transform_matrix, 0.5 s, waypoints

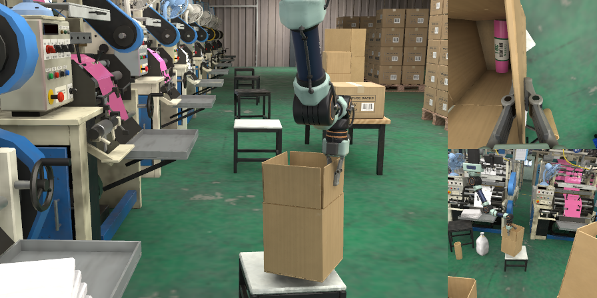R 453 -164 575, 0 2 -100, -44 -90 -2, 4. Base. Camera -1204 108 1017, 98 4 -20, 4 -100 0
matrix: 0.897 -0.443 0.001 0.453 -0.443 -0.896 0.022 -0.164 -0.009 -0.020 -1.000 0.575; gripper: 0.004
base: 0.000 0.000 0.000

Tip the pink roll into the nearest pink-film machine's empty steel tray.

matrix: 0.995 -0.096 0.006 0.472 -0.096 -0.995 0.030 -0.173 0.003 -0.030 -1.000 0.649; gripper: 0.000
